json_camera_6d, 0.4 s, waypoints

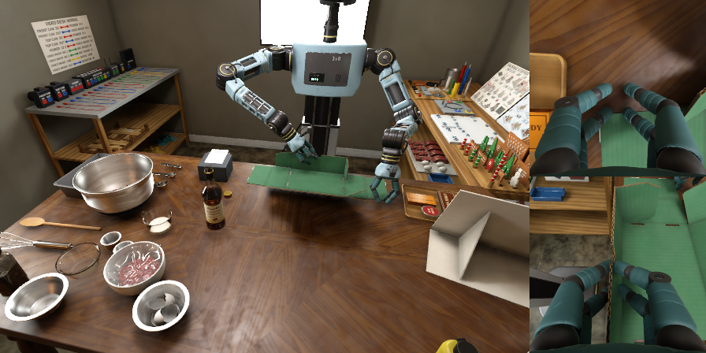R 203 -74 1233, 68 68 28, -19 53 -83, 0, tips 18 -11 132, 19 2 128, -19 6 130, -19 -7 130. L 436 82 1059, -9 97 22, -97 -14 22, 14, tips 19 15 131, 19 -15 131, -19 -15 131, -19 14 131. Base. Camera 1581, -1 -83 -56
{"right": {"position": [0.203, -0.074, 1.233], "rotation": [0.709, -0.507, -0.490, -0.191, 0.531, -0.826], "gripper": 0.000, "thumb": [0.018, -0.011, 0.132], "index": [0.019, 0.002, 0.128], "middle": [-0.019, 0.006, 0.130], "ring": [-0.019, -0.007, 0.130]}, "left": {"position": [0.436, 0.082, 1.059], "rotation": [-0.240, 0.194, -0.951, -0.967, -0.137, 0.216], "gripper": 0.014, "thumb": [0.019, 0.015, 0.131], "index": [0.019, -0.015, 0.131], "middle": [-0.019, -0.015, 0.131], "ring": [-0.019, 0.014, 0.131]}, "base": [0.000, 0.000, 0.000]}

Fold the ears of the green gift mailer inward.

{"right": {"position": [0.202, -0.063, 1.241], "rotation": [0.714, -0.497, -0.493, -0.197, 0.533, -0.823], "gripper": 0.000, "thumb": [0.019, 0.014, 0.119], "index": [0.019, -0.021, 0.113], "middle": [-0.019, -0.024, 0.110], "ring": [-0.019, 0.021, 0.112]}, "left": {"position": [0.439, 0.084, 1.063], "rotation": [-0.239, 0.201, -0.950, -0.967, -0.136, 0.215], "gripper": 0.014, "thumb": [0.019, 0.016, 0.131], "index": [0.019, -0.015, 0.131], "middle": [-0.019, -0.018, 0.132], "ring": [-0.019, 0.017, 0.132]}, "base": [0.000, 0.000, 0.000]}
